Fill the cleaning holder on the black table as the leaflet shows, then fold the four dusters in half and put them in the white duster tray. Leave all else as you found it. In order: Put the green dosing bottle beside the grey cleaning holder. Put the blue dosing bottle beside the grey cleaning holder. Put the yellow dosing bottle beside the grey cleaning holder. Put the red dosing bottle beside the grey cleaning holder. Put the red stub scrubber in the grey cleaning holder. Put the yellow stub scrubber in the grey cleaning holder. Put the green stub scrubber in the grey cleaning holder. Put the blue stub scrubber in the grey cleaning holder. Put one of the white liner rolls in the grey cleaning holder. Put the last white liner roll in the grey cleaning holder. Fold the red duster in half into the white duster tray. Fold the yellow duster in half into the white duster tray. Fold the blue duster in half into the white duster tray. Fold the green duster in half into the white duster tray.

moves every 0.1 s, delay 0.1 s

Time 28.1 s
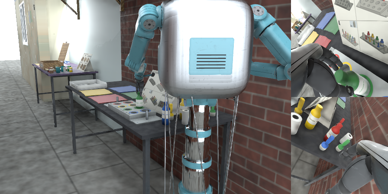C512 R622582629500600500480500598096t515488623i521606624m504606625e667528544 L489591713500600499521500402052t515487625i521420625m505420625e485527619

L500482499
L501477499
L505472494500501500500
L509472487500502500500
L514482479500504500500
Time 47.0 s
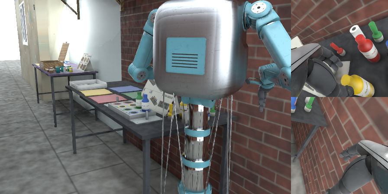C512 R648582586500600500540500592096t515488623i521606624m504606625e635528491 L563586677500600500467500406052t515486625i521420626m504419626e489542622

L499514500
L498511500
L499508500
hold
L500501500
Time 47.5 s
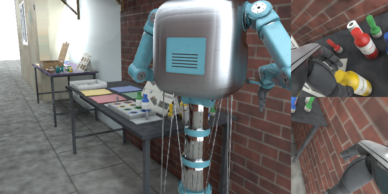C512 R648582586500600500540500592096t515488623i521606624m504606625e635528491 L562593677500600500467500406052t515486625i521420626m504419626e489542620

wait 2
Lt500493500i500505500m500505500
hold
Lt500493500i500505500m500505500
Lt500495500i501506500m500505500
Lt499495500i501506500m500505500
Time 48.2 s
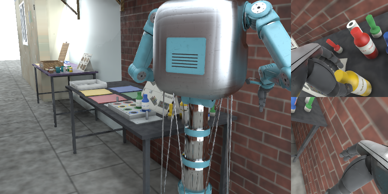C512 R648582586500600500540500592096t515488623i521606624m504606625e635528491 L562593677500600500467500406041t516480625i521425626m504424626e489542620

Lt499496500i500506500m500506500
Lt500495500i500506500m500506500
Lt500495500i500506500m500506500
Lt500494500i500506500m500506500
Lt500494500i500506500m500506500
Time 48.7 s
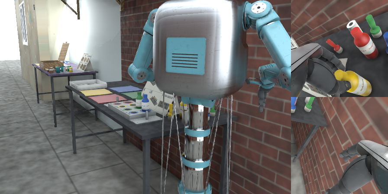C512 R648582586500600500540500592096t515488623i521606624m504606625e635528491 L562593677500600500467500406025t515474625i521434626m504433626e489542620

Lt500499499m500501499
Lt501491497i500505498m500503498
Lt501484495i499509497m500505498
Lt502481494i499510496m500506498
Lt501485496i499508497
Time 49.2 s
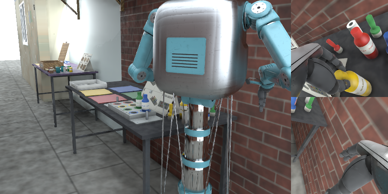C512 R648582586500600500540500592096t515488623i521606624m504606625e635528491 L562593677500600500467500406020t515471624i521438625m504435626e489542620

Lt501486496
hold
hold
L500495500
L500490500
L500483501
